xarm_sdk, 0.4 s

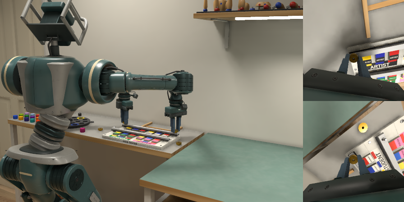R 448 -396 53, 0 0 -100, -87 49 0, 24. L 487 -82 53, 0 0 -100, -55 -84 0, 25. Base. Camera -1063 -906 514, 90 38 -19, 39 -92 1
right.set_servo_cartesian([448.2, -395.9, 53.2, -179.9, -0.3, -119.6])
right.set_gripper_position(188)
left.set_servo_cartesian([487.0, -82.1, 53.2, 179.9, 0.1, -33.2])
left.set_gripper_position(192)
base.move(0.0, 0.0, 0.0)

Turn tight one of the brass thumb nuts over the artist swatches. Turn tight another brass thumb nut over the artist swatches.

right.set_servo_cartesian([448.3, -396.1, 53.2, -179.9, -0.3, -170.4])
right.set_gripper_position(3)
left.set_servo_cartesian([486.7, -82.7, 53.1, 180.0, 0.2, -84.3])
left.set_gripper_position(3)
base.move(-0.1, -0.1, 0.0)
